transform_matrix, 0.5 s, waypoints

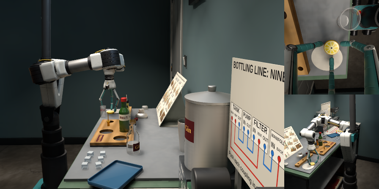R 369 110 41, 0 0 -100, -84 54 0, 58, tips 0 -36 199, 30 18 199, -30 17 199. Base. Camera 616 -1605 481, -2 98 -19, 100 2 -2
matrix: -0.540 -0.841 -0.003 0.369 -0.841 0.540 0.001 0.110 0.001 0.003 -1.000 0.041; gripper: 0.058; thumb: 0.000 -0.036 0.199; index: 0.030 0.018 0.199; middle: -0.030 0.017 0.199
base: 0.000 0.000 0.000

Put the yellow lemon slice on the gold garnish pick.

matrix: -0.540 -0.841 -0.002 0.370 -0.841 0.540 0.001 0.110 0.000 0.002 -1.000 0.030; gripper: 0.040; thumb: 0.000 -0.026 0.198; index: 0.019 0.011 0.198; middle: -0.019 0.011 0.197
